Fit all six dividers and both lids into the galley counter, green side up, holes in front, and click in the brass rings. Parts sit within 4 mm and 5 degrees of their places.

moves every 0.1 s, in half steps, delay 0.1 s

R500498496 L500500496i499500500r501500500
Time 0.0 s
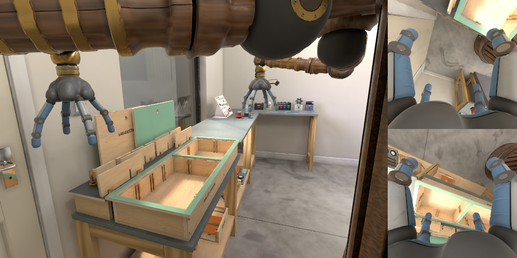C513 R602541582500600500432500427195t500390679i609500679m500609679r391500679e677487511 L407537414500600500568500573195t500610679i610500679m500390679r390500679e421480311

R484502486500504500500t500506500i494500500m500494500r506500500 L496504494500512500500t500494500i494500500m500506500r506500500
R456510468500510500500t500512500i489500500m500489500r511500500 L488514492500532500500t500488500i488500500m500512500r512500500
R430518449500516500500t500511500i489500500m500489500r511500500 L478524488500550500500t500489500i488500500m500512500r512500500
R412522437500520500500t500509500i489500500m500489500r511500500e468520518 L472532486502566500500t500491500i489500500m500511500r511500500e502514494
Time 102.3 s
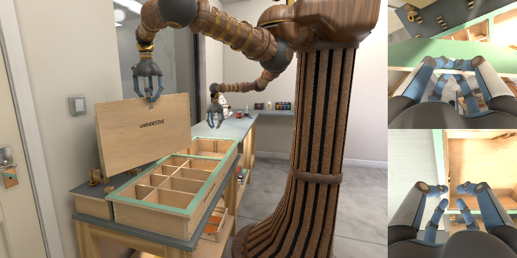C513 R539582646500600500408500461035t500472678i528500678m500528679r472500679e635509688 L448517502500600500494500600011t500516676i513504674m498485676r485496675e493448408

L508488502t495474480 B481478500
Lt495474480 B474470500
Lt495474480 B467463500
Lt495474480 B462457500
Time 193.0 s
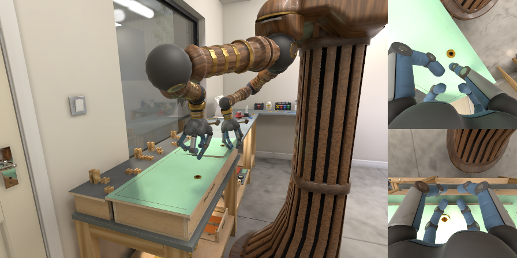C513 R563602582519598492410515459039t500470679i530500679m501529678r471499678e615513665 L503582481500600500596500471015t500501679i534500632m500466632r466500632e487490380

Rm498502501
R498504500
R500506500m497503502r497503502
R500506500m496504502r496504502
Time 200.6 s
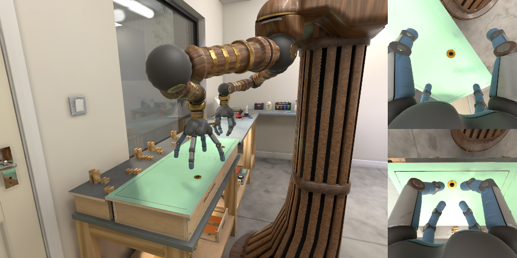C513 R549582593500600500408500461060t500461679i540500679m500540679r460500679e620501669 L503582481500600500596500471195t500610679i610500679m500391679r391500679e487491380

hold
hold
hold
hold
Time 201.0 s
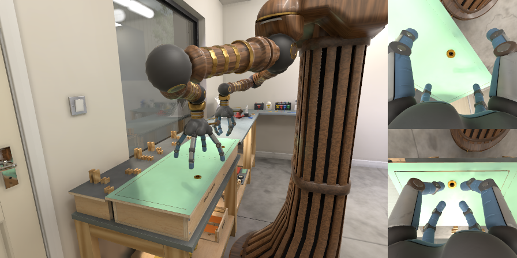C513 R549582593500600500408500461060t500461679i540500679m500540679r460500679e620501669 L503582481500600500596500471195t500610679i610500679m500391679r391500679e487491380

done
